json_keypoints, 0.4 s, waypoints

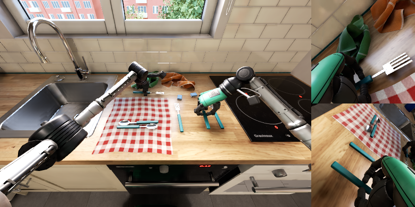R 475 -220 177, 0 -3 -100, 0 100 -3, 4, tips 19 33 107, 18 58 107, 7 45 62, -10 43 56, -22 42 51. L 659 56 159, -2 0 -100, -100 0 2, 3, tips 18 -34 106, 19 -58 108, 7 -45 63, -10 -43 56, -22 -42 51. Base. Head 0 39. Camera 120 0 589, 73 0 -69, 0 -100 0
{"right": {"points": [474.8, -217.0, 297.4, 475.1, -232.1, 177.8, 475.1, -208.6, 177.1], "thumb": [18.6, 33.0, 106.6], "index": [18.3, 57.8, 107.5], "middle": [6.6, 45.2, 62.3], "ring": [-10.0, 43.4, 55.7], "little": [-21.8, 41.7, 51.3]}, "left": {"points": [660.8, 55.8, 278.6, 647.2, 56.2, 158.8, 670.1, 56.1, 158.4], "thumb": [17.7, -33.5, 106.2], "index": [19.4, -58.1, 108.3], "middle": [6.7, -44.6, 62.5], "ring": [-10.0, -43.2, 55.6], "little": [-21.9, -41.6, 50.7]}, "base": [0.0, 0.0, 0.000], "head": [0.001, 0.680]}

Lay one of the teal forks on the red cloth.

{"right": {"points": [474.8, -217.0, 297.3, 475.1, -230.4, 177.7, 475.2, -210.4, 177.1], "thumb": [17.6, 39.0, 104.6], "index": [19.8, 49.0, 101.9], "middle": [6.6, 44.4, 62.8], "ring": [-10.2, 43.7, 55.4], "little": [-21.0, 40.8, 52.1]}, "left": {"points": [660.4, 55.6, 288.9, 648.0, 56.0, 169.2, 668.4, 56.0, 168.8], "thumb": [18.1, -40.3, 103.2], "index": [20.3, -50.1, 103.9], "middle": [6.6, -44.6, 62.4], "ring": [-10.1, -43.5, 55.5], "little": [-21.5, -41.6, 50.7]}, "head": [0.003, 0.681]}
